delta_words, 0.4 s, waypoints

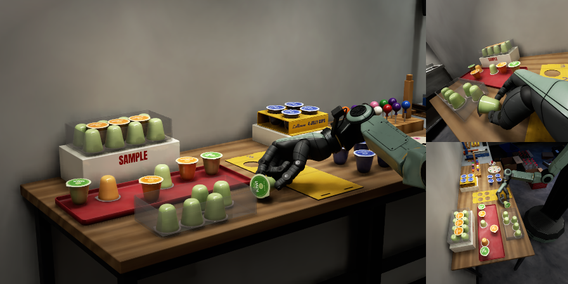R 133 548 1557, -52 59 -62, -77 -1 63, 15, tips 20 34 148, 20 83 150, 8 53 82, -13 48 73. Camera 588, 0 28 96, 100 1 0

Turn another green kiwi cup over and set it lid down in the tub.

R left 18 up 60 near 10 tipaway 18 ccw 6 tipright 5 close 15t501509498i501492498m500500496r500502496
